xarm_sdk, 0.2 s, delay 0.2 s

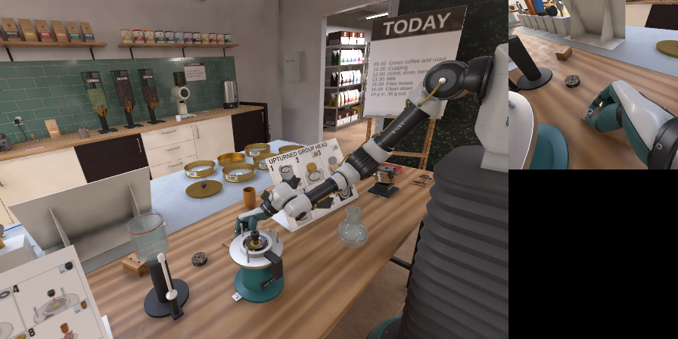R 496 -565 838, 59 20 -78, 33 -94 0, 3, tips 15 34 125, 16 60 126, 6 44 74, -10 41 65, -22 39 59. Base. Camera 861 6 1380, -57 -73 -37, -77 64 -7
arm.set_servo_cartesian([495.7, -565.3, 837.6, 180.0, -38.3, 19.2])
arm.set_gripper_position(25)
arm.move_thumb(15.0, 33.8, 124.8)
arm.move_index(16.0, 59.6, 125.8)
arm.move_middle(6.3, 43.7, 74.1)
arm.move_ring(-9.8, 40.6, 65.4)
arm.move_little(-21.5, 39.5, 59.1)
base.move(0.0, 0.0, 0.0)

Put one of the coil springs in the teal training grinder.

arm.set_servo_cartesian([497.2, -563.4, 871.9, 180.0, -38.3, 19.3])
arm.set_gripper_position(0)
arm.move_thumb(15.7, 37.9, 123.2)
arm.move_index(16.4, 55.9, 124.4)
arm.move_middle(6.3, 43.8, 69.8)
arm.move_ring(-9.8, 40.6, 62.7)
arm.move_little(-21.5, 39.5, 56.1)
